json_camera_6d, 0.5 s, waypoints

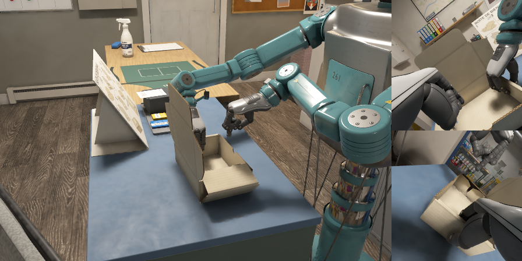R 6 59 1098, 2 91 40, 29 38 -88, 9, tips 15 35 125, 21 58 126, 4 60 126. L 99 7 952, -31 83 46, 89 9 44, 0, tips 21 -44 81, 17 -48 125, 6 -43 75. Base. Camera 1430, 0 -89 -45
{"right": {"position": [0.006, 0.059, 1.098], "rotation": [0.955, -0.139, 0.260, 0.294, 0.380, -0.877], "gripper": 0.009, "thumb": [0.015, 0.035, 0.125], "index": [0.021, 0.058, 0.126], "middle": [0.004, 0.060, 0.126]}, "left": {"position": [0.099, 0.007, 0.952], "rotation": [-0.326, -0.552, 0.768, 0.893, 0.085, 0.441], "gripper": 0.000, "thumb": [0.021, -0.044, 0.081], "index": [0.017, -0.048, 0.125], "middle": [0.006, -0.043, 0.075]}, "base": [0.000, 0.000, 0.000]}

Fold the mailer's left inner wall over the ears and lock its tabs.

{"right": {"position": [0.006, 0.059, 1.098], "rotation": [0.956, -0.139, 0.260, 0.294, 0.381, -0.877], "gripper": 0.000, "thumb": [0.017, 0.055, 0.117], "index": [0.020, 0.044, 0.121], "middle": [0.004, 0.053, 0.123]}, "left": {"position": [0.124, 0.044, 0.848], "rotation": [-0.326, -0.605, 0.727, 0.849, 0.151, 0.507], "gripper": 0.000, "thumb": [0.021, -0.044, 0.082], "index": [0.017, -0.048, 0.125], "middle": [0.006, -0.043, 0.075]}, "base": [0.000, 0.000, 0.000]}
